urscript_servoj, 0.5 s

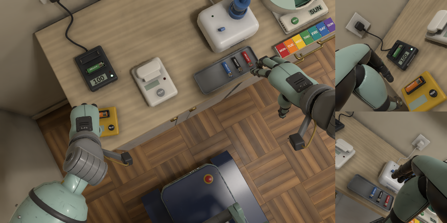R joints 58 57 -42 133 56 -100 58, 475 -236 234, 0 0 -100, 100 0 0, 96, tips 15 -12 123, 21 106 124, 4 106 125, -13 107 122. L joints 85 42 -91 103 51 -66 45, 618 166 136, 6 18 -98, -94 34 0, 18, tips 15 -24 125, 15 -70 126, 6 -43 74, -10 -40 66. Torso joints 441. Camera 459 36 930, 12 -7 -99, -47 -88 0
servoj([1.0190, 0.9870, -0.7317, 2.3275, 0.9755, -1.7393, 1.0174]) # right
rq_move(0) # right
set_thumb([0.015, -0.012, 0.123]) # right
set_index([0.021, 0.106, 0.124]) # right
set_middle([0.004, 0.106, 0.125]) # right
set_ring([-0.013, 0.107, 0.122]) # right
servoj([1.4826, 0.7406, -1.5811, 1.7900, 0.8947, -1.1544, 0.7873]) # left
rq_move(208) # left
set_thumb([0.015, -0.024, 0.125]) # left
set_index([0.015, -0.070, 0.126]) # left
set_middle([0.006, -0.043, 0.074]) # left
set_ring([-0.010, -0.040, 0.066]) # left
set_torso([0.441])

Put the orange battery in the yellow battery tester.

halt
